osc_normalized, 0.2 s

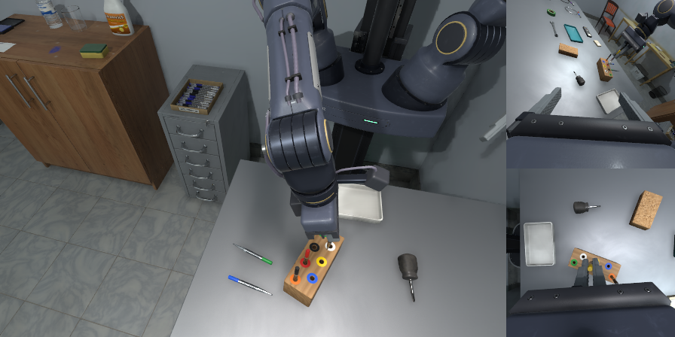R 598 68 155, -10 33 -94, 96 30 0, 7. L 352 321 220, 73 -45 -51, -30 -88 36, 110. Camera 888 74 632, -57 -32 -75, -45 89 -3

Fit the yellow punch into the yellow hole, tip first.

[0.056, -0.010, -0.063, 0.000, 0.000, 0.000, 1.00, 0.003, 0.001, -0.001, 0.000, 0.000, 0.000, -1.00]
